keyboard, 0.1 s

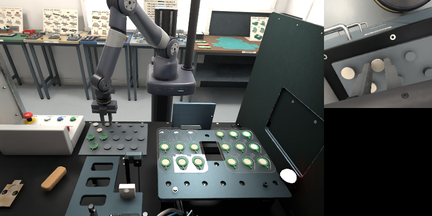R -251 617 770, 0 100 0, 100 0 4, 24. Base. Camera 646, 2 56 83, 100 -4 0

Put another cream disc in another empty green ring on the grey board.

> r6 s5 x2
